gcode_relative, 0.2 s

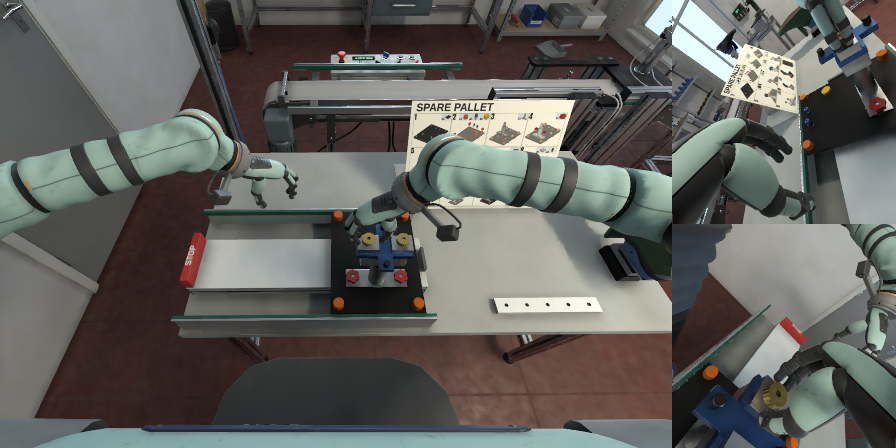R 366 -63 249, 1 -2 -100, 6 100 -1, 32, tips 13 17 104, 20 63 106, 5 61 105. L 462 121 250, 0 0 -100, -50 87 0, 46, tips 13 -10 105, 20 -68 106, 5 -69 105. Base. Head 0 54. Camera 76 0 718, 57 0 -82, 0 -100 0

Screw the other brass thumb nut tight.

T1 G91 G1 X0.0 Y0.7 Z0.0 A0.2 B0.1 C23.8 S31.8
T2 G91 G1 X0.3 Y0.4 Z-0.2 A0.0 B0.0 C0.0 S46.3
